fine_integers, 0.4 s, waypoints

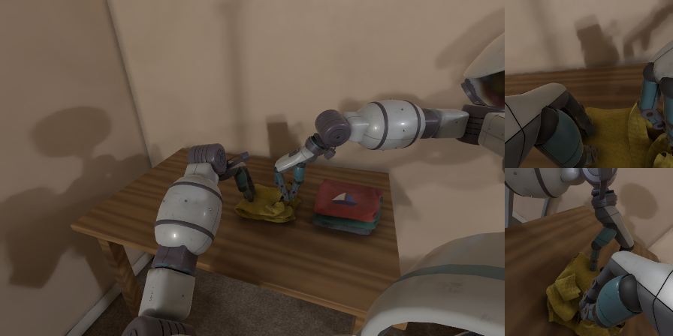R 692 -112 64, -2 3 -100, 77 64 0, 0, tips 21 52 154, 30 63 155, 6 60 154. L 801 -29 41, -21 -30 -93, -82 57 1, 18, tips 22 -39 152, 30 -77 155, 5 -78 154. Base. Camera 156 362 551, 74 -47 -48, -56 -83 -5
69169,-11169,6417,-13124,-28163,-254,0,2078,5175,15350,3044,6327,15516,617,6025,15385,80078,-2940,4084,12981,-24730,2426,1785,2165,-3892,15242,2987,-7682,15518,533,-7751,15446,0,0,0

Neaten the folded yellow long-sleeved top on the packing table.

67904,-11970,5334,-13109,-28144,-242,0,2298,6816,14782,2915,5037,15017,646,5717,15190,80085,-2964,4022,12981,-24733,2421,1883,2064,-3786,15338,3017,-7711,15482,506,-7765,15453,-7,23,-1
